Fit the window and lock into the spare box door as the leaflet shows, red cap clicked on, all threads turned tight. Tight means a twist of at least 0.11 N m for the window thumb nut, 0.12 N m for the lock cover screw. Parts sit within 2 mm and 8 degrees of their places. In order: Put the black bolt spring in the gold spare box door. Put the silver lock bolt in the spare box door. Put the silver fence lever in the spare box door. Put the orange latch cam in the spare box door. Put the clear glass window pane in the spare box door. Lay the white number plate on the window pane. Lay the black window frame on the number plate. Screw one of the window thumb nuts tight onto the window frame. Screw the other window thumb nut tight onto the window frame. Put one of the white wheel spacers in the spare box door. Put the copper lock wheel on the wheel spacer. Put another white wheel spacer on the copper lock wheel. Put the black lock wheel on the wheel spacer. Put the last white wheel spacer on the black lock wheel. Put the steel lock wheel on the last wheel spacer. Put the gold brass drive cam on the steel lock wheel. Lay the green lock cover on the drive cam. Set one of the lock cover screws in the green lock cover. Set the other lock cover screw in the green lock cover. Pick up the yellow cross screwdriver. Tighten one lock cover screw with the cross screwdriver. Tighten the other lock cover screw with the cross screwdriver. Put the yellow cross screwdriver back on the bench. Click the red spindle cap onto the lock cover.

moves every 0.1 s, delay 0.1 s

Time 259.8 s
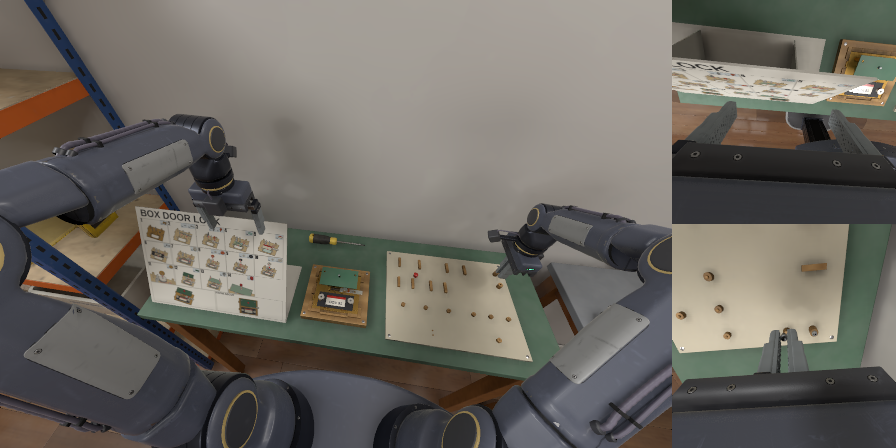C548 R618661346500600500516500599008e600558283 L440612349500600500599500485110e424536274

R443499502500500501500
R444499501
R443499502
R444499502
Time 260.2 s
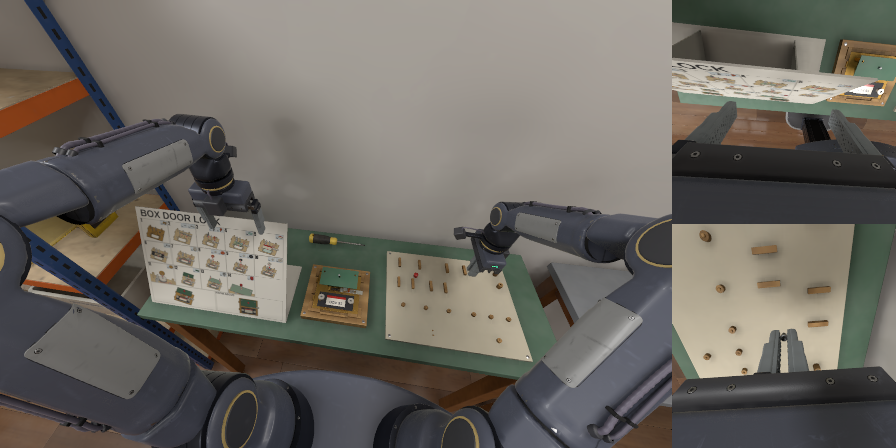C548 R592660347500600500516500599008e591553286 L440612349500600500599500485110e424536274

R443500502
R444500501
R445500501
R443499502
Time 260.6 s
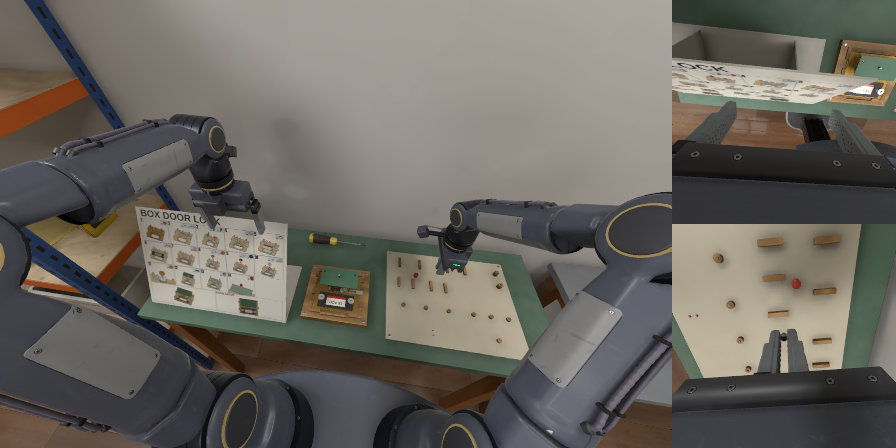C548 R572660348500600500516500599008e585552289 L440612349500600500599500485110e424536274

R444499502
R445499502
R444499502
R443500502
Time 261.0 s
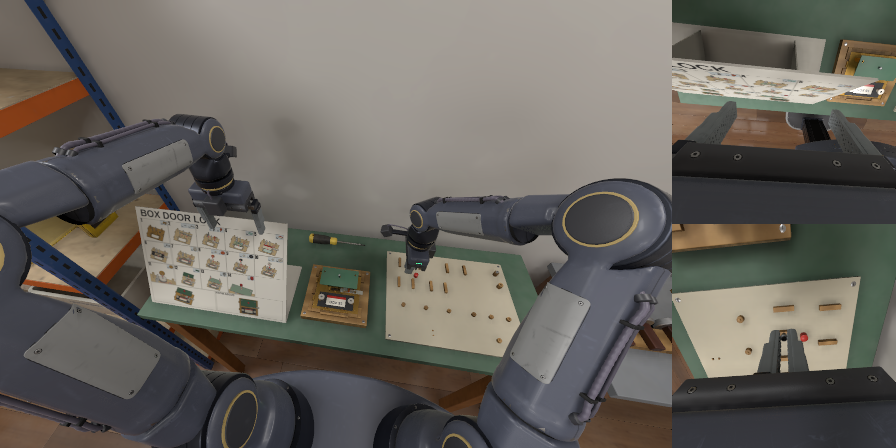C548 R546660350500600500516500599008e572552297 L440612349500600500599500485110e424536274

R444500501
R444499502
R445499502
R445499502
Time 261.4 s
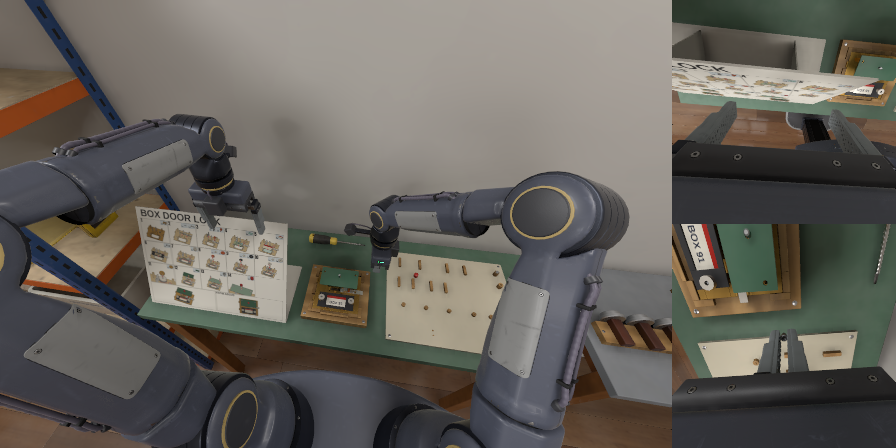C548 R523660351500600500516500599008e559554303 L440612349500600500599500485110e424536274

R445499502
R445499501
R450500501
R456501501
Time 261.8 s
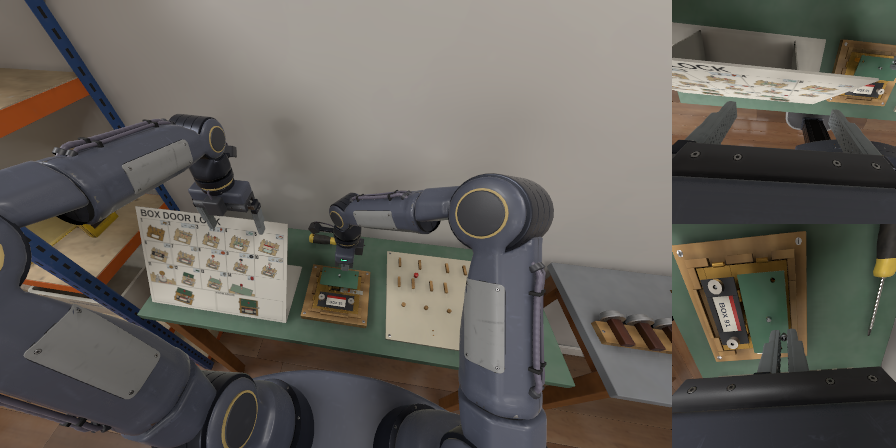C548 R500660353500600500516500599008e545558307 L440612349500600500599500485110e424536274

R472506501
R487509500
R497507499
R500502499
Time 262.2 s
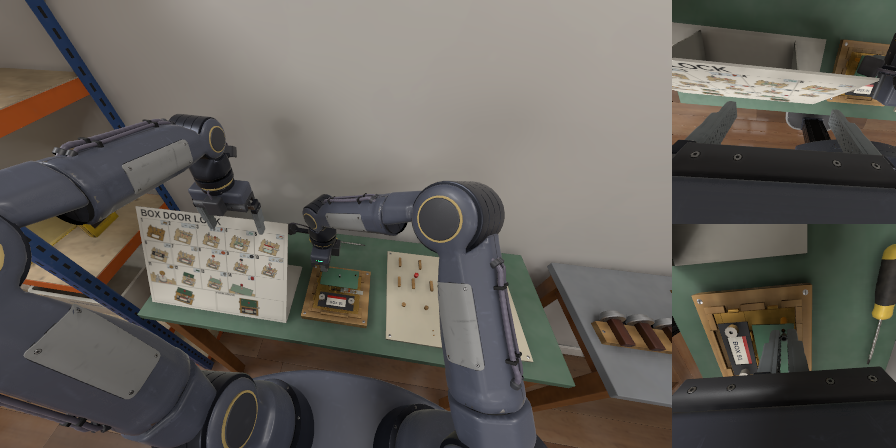C548 R490663353500600500516500599008e539561309 L440612349500600500599500485110e424536274

hold
hold
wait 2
R503499499
hold
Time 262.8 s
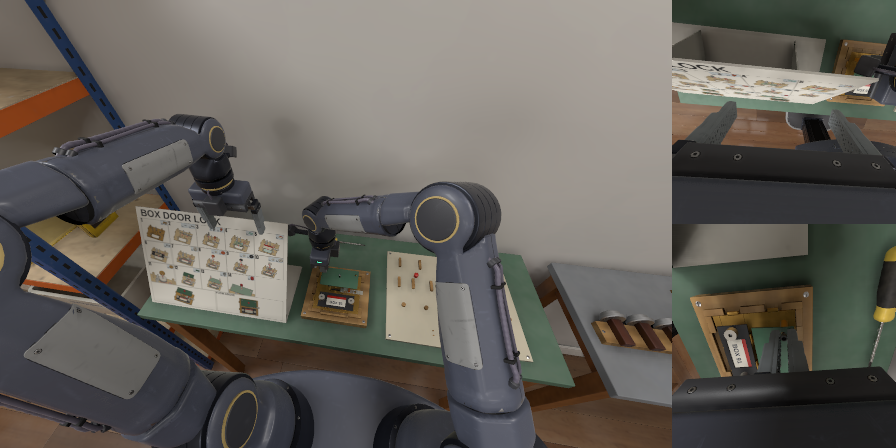C548 R490663353500600500516500599008e539562309 L440612349500600500599500485110e424536274

hold
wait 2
R501501498
hold
R501502498
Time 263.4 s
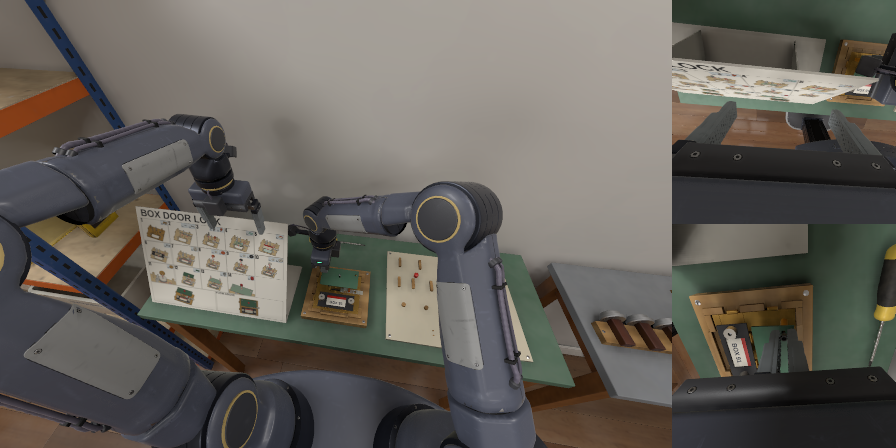C548 R490664353500600500516500599008e539561309 L440612349500600500599500485110e424536274

R501502499
hold
R501501499
hold
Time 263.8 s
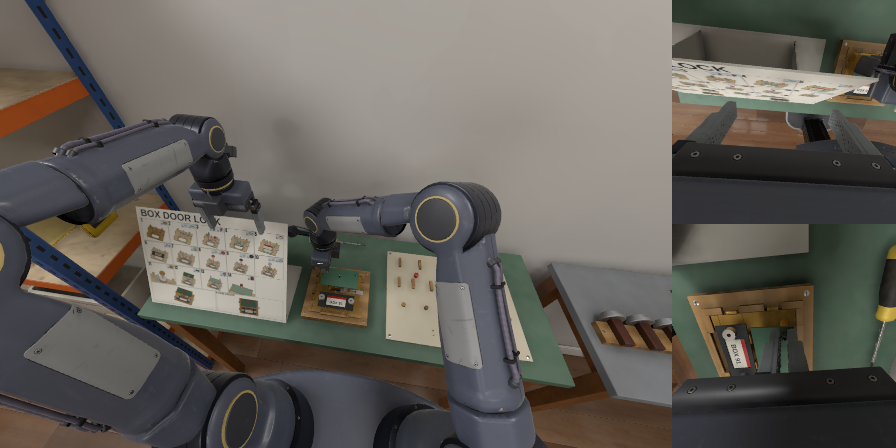C548 R490665353500600500516500599008e539562309 L440612349500600500599500485110e424536274

hold
R501500499
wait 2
R501500499
R500501499
hold
